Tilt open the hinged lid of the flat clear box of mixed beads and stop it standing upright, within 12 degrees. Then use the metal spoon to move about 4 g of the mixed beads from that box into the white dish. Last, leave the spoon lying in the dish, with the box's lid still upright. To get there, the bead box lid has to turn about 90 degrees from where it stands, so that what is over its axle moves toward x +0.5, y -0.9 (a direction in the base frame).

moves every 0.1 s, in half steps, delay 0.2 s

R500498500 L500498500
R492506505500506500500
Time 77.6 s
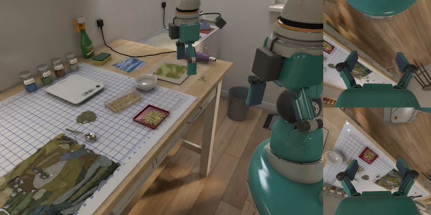C537 R519574403500600500520500402096e591515405 L545559319500600500520500402096e598512272

R477516512501518502500
R463528520501528502500
R454534524499532503500
R450536526500534504500
R450536526502536503500
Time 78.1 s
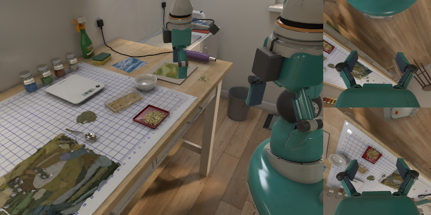C537 R513579406499600500505500400096e587515405 L545559319500600500520500402096e598512272

R450538526502536503500
R449538527502536503500
R449536527503536505500
R451536528503536505500
R453536527500536504500
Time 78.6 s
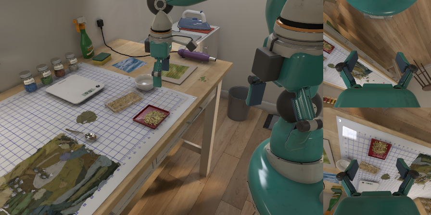C537 R499590413497600502472501404096e573518406 L545559319500600500520500402096e598512272

R450538526500536504500
R450538526502536503500
R450536526502534503500
R450536526500534504500
R450538529502532503500
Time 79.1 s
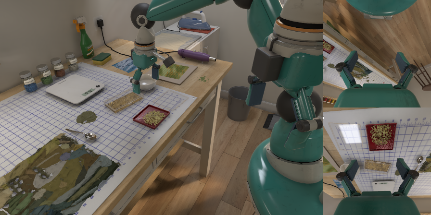C537 R486601420496600505441501419096e559525408 L545559319500600500520500402096e598512272

R458532524502524503500
R470522516
R485510510501504502500
hold
hold
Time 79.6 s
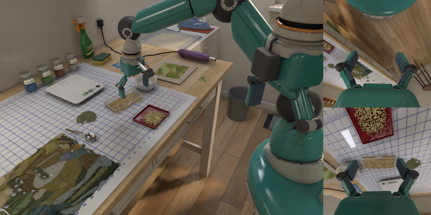C537 R475609426494600506426500433096e547534410 L545559319500600500520500402096e598512272

hold
hold
R502496499
R502494499
hold
hold
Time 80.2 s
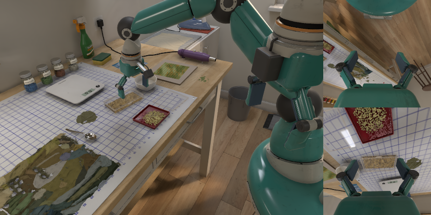C537 R475609426494600507425500433096e547534410 L545559319500600500520500402096e598512272

hold
R495516503500498500460
R489536505500498500460
R485548507500498500460
R487550506
R492542505498500501460
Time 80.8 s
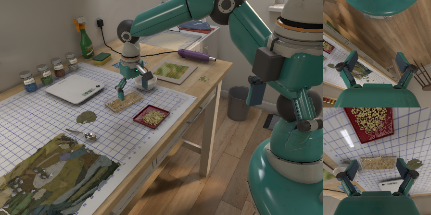C537 R473613427494600507426500433096e545536410 L545559319500600500520500402096e598512272

R494530506498500501461
R495516508
R495506508
R498500504
hold
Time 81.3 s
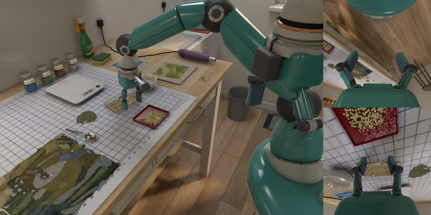C537 R471623428494600506426500432056e541541412 L545559319500600500520500402096e598512272

R500498500
hold
hold
hold
R503498501500500500472
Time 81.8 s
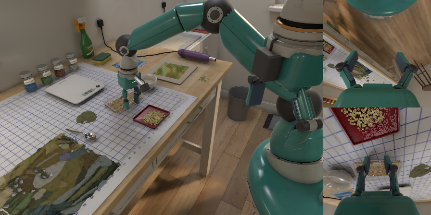C537 R470624429494600506426500432038e540541412 L545559319500600500520500402096e598512272

hold
hold
R500496500
hold
hold
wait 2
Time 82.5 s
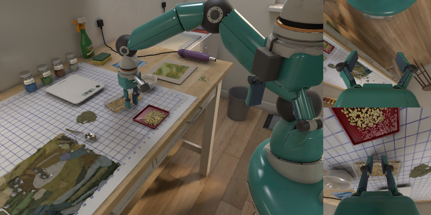C537 R470624429494600506426500432023e540541412 L545559319500600500520500402096e598512272

hold
hold
R500480500 L486510508506494494500
R505462497 L469522519512488485500
R519444481500494500500 L458532526518484479500
R535436462500486500500 L452534530521482477500
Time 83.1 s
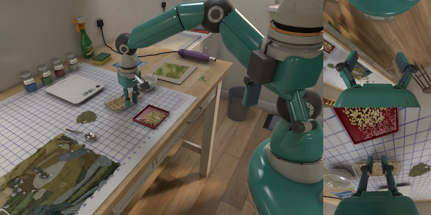C537 R470621429494600506426499432022e540541412 L543561321503600503523502403096e597512273

R551436445500480500500 L452536530521482477500
R561444436500476500500 L452536530521482477500
R567458430500474500500 L449538532521480477500
R571470425499472498500 L448536530521480477500
R573478424499472498500 L450536529523480476500
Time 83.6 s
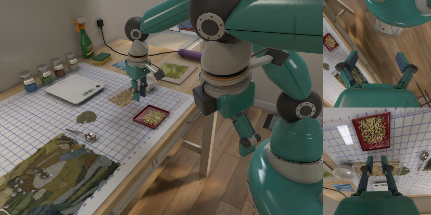C537 R482607416492600505438499421022e553528408 L530571329522595524540513409096e580517278

R573480424500474500500 L451536531523480476500
R571482425500474500500 L449536532521482477500
R567482430499474498500 L449536532521482477500
R554486443499480498500 L449536532521480477500
R540488459499486498500 L448534530521480477500
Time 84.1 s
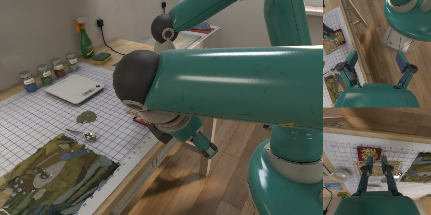C537 R501602396491600504460500408022e571518404 L515581337536581546559518421096e562529281

R521492477499492498500 L448534530521480477500
L449536532521480477500
L449536532521480477500
L448534530521480477500
L448534530521480477500
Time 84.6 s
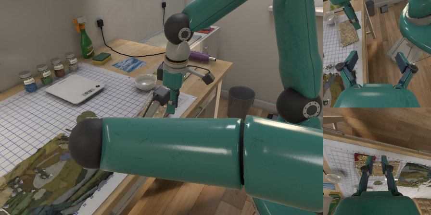C537 R508600389492600503468500405022e578516403 L501592345542561567576517437096e546546284

L449534532523480476500
L451534535523480476500
L459534540521480477500
L479530558520482478500
L499524574521482480500
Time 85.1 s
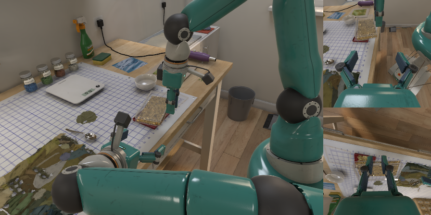C537 R508600389492600503468500405022e578516403 L487602354539536585589509455096e535570288

L513518574516484483500
L516512560511488488500
L517502546506494494500
L514500538
L513496536
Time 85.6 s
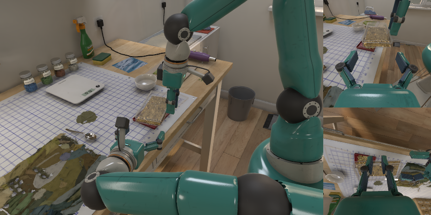C537 R508600389492600503468500405022e578516403 L488608371532518593595500468096e534576293

L513498536
L513498532
L511498526
L507496515
L503496505
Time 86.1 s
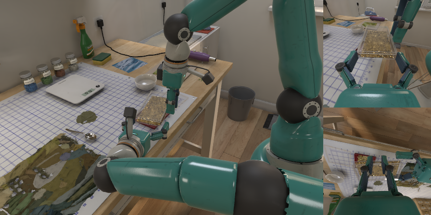C537 R508600389492600503468500405022e578516403 L491608380532518593595500468096e535575298

hold
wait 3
L502496499
hold
L501496502
hold
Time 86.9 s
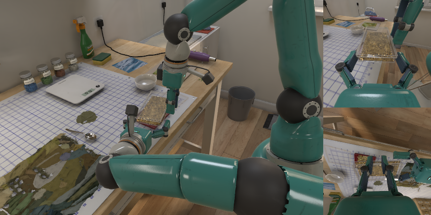C537 R508600389492600503468500405022e578516403 L492607382531518593595500468096e536574299

hold
L502496499500500500470
hold
hold
hold
hold
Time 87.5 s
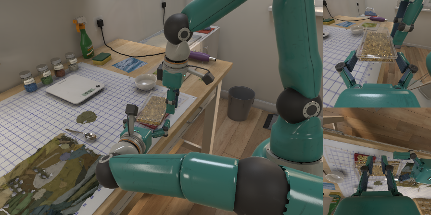C537 R508600389492600503468500405022e578516403 L492607382531518593595500468094e536574300

L503498501
hold
hold
hold
hold
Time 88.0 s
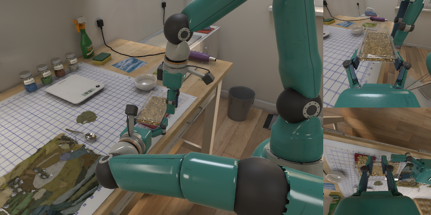C537 R508600389493600503468500405022e578516403 L491607382531518593595500468079e536574299

R500492500498500497500
R500486500495500489500
R497482499495500484500 L503498501501500502500
R496478500494500483500
R496476500492500484500
R497476502492500484500
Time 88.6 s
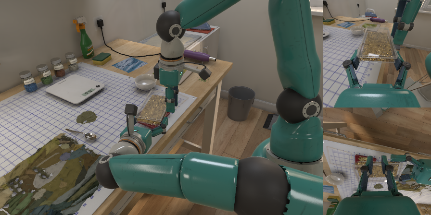C537 R508598389502600500469501405022e575517403 L492606382531516594595498469080e536574299

R498486501496500490500 L503498501
hold
hold
hold
R498490501500500500510
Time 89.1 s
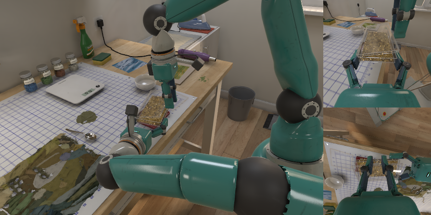C537 R507595389512599496468500405022e569518402 L492607382531517594595500469079e536574299

R496486500500500500507
R496486500503500512500
R498490501509500525500
R495488503510500531500
R489482505511500533500
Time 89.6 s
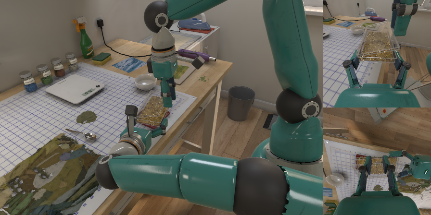C537 R506593389506600498468500405029e570518402 L491607382531518593595500469079e536574299

R481476507511500533500
R476472508510500531500
R470468512507500522500
R462462514504500510500
R454468517
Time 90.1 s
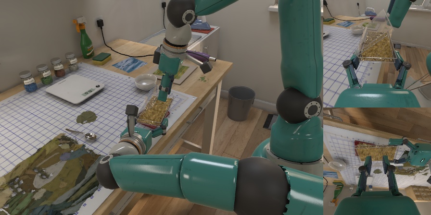C537 R502588390478597507469500405030e583515404 L492607382531518593595500468080e536574299

R451476516
R456484516
R466490514
R497498511
R528504511499500498500
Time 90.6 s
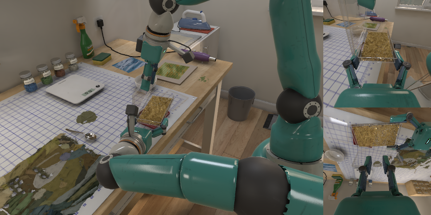C537 R490581395476597508469500405030e575517402 L492607382531518593595500468079e536574299

R548514524498500497500
R553528540499500494500
R545542554497500492500
R534548559496500490500
R522550543
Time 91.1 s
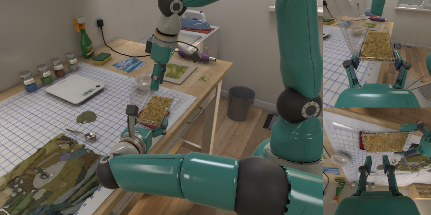C537 R499586402479598507469500405030e580516404 L492607382531518593595500468079e536574299

R511550521500500496500
R504542507
R501530502
R502514499
R502502499
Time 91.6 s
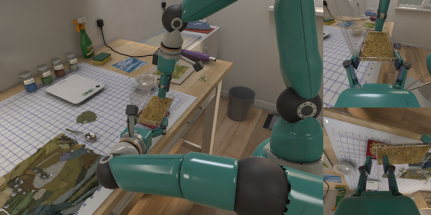C537 R502600409484599505469500405030e579517406 L492607382531518593595500468079e536574299

hold
hold
hold
R502496499500500500470
hold
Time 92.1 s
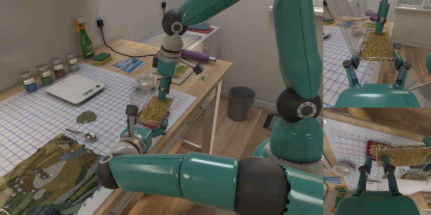C537 R502601409484599505469500405030e579517406 L492607382531518593595500468079e536574299

hold
hold
R501498502
hold
hold
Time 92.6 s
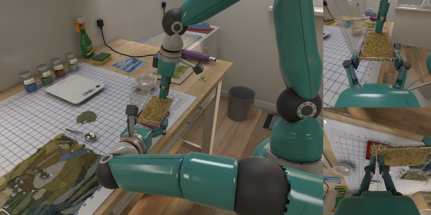C537 R502601409484599505469500405002e579517406 L492607382531517593595500468080e536574299

hold
hold
hold
L501498502500500500516
hold
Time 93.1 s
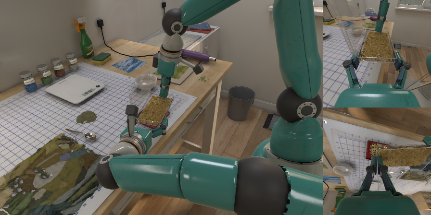C537 R502601409484599505469500405001e579517406 L492607382531518593595500468079e536574299

hold
hold
hold
hold
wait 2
L499496491
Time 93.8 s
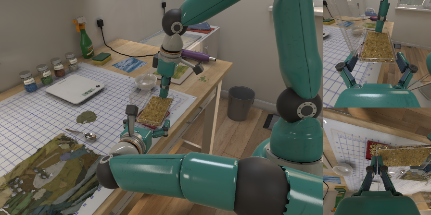C537 R502601409484599505469500405001e579517406 L492607382531518593595500468096e536574299

L493496474
L487496452
L479496433
R495500508500504500500 L479488421
R483504522500510500500 L483478416
R467508542498516501500 L487470414
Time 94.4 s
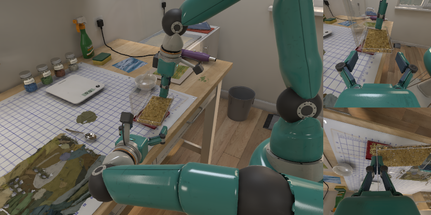C537 R502601409484599505469500405001e579517406 L489607372531518593595500469096e535574294

R456514558499522503500 L489466415
R449518569501526502500 L492464415
R444518573501528502500 L493464420
R442520574500528500500 L493468432
R443522575500530500500 L496474448
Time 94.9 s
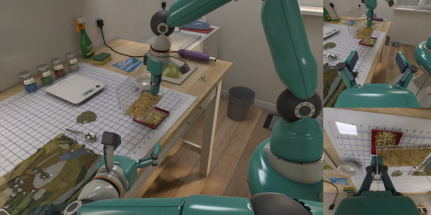C537 R493605421485599508454500411001e568521409 L485600349531517594595500469096e535569280

R445528574501530502500 L499484468
R447536570501528502500 L502492487
R456544558501522502500
R469548541501516502500 L501498502
R483540522
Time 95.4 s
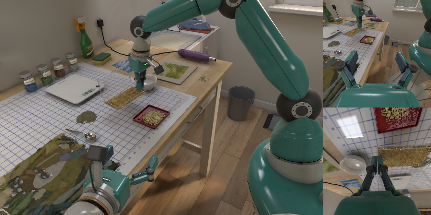C537 R478612441488599511432500427001e551534415 L483595337531518593595500469096e535568274

R494528509501502502500
R501518502
R502516499
R502510499
hold
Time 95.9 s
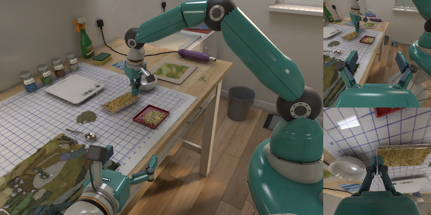C537 R473623447488599513426500432001e544542418 L483595337531518593595500469096e535568274

hold
hold
hold
hold
R500496500500500500516
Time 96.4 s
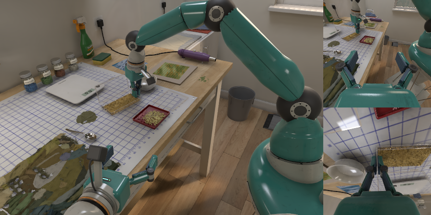C537 R473625447488599512426500432001e544542418 L483595337531518593595500468096e535569274

hold
hold
hold
R503498501
hold
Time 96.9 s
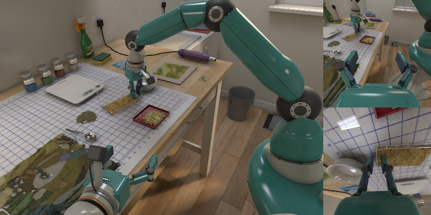C537 R473625447488599513426500432022e544542418 L483595337531518593595500468096e535569274

hold
hold
R500486500
R500464500
R502446492499490498500
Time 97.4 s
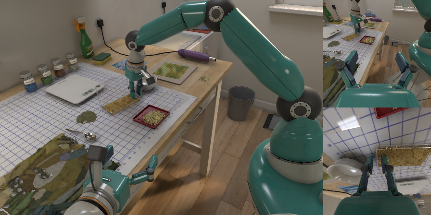C537 R473625447488599512426500432022e544542418 L483595337531518593595500468096e535569274

R502436477498470497500
R504444465496450493500
R504458457494436490500
R499474453494428487500
R491482456494426487500
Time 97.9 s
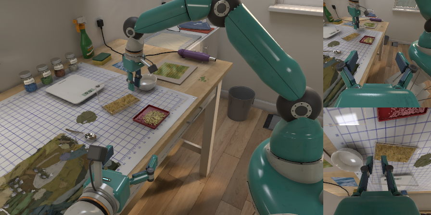C537 R473612443489599509442501419022e546538416 L483595337531518593595500468096e535569274

R484490458497424488500
R474496462499424487500
R467500462502424487500
R465502463503426486500
R466502465504426488500
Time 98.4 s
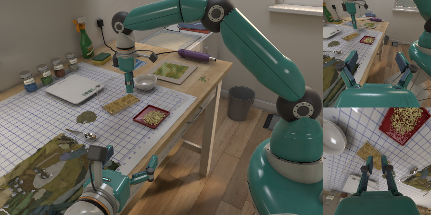C537 R470608431498600500507501400022e540542412 L483595337531518593595500469096e535568274

R464502466505424490500
R464502466508424490500
R466502465509426492500
R466500465510426494500
R464500466511426495500
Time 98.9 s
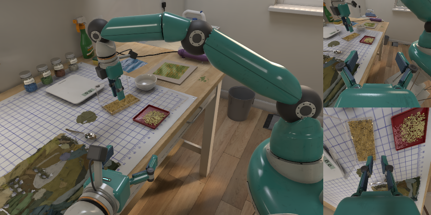C537 R460609421507599508570500429022e526555403 L483595337531518593595500469096e535568274

R464500466514424496500
R462500465513424499500
R462500465512426500500
R463500464513426502500
R462500465514424503500
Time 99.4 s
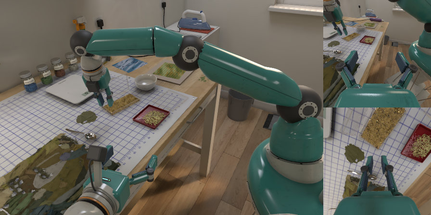C537 R450610412501597523600501491022e520560393 L483595337531518593595500469096e535568274

R462498465513424506500
R463500464510426508500
R463500464508426509500
R463498464508430509500
R467498466508436509500
